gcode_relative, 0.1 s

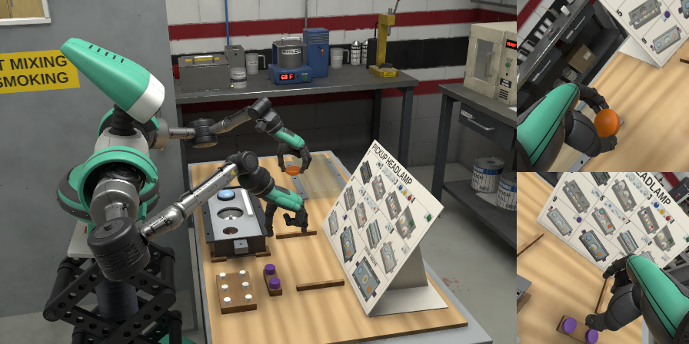R 456 -316 144, 1 0 -100, 100 0 1, 46, tips 15 5 125, 15 89 126, 6 44 75, -10 40 66, -21 39 60. L 565 87 131, 1 1 -100, -94 33 -1, 43, tips 15 -17 124, 24 -75 125, 6 -75 125, -10 -43 56, -22 -42 51. Base. Camera 226 -1377 773, 14 91 -40, 99 -17 -3

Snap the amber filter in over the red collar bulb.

T1 G91 G1 X0.0 Y0.0 Z0.0 A0.0 B0.0 C0.0 S46.5
T2 G91 G1 X-15.0 Y-18.6 Z-0.8 A0.1 B-0.1 C-2.1 S28.7
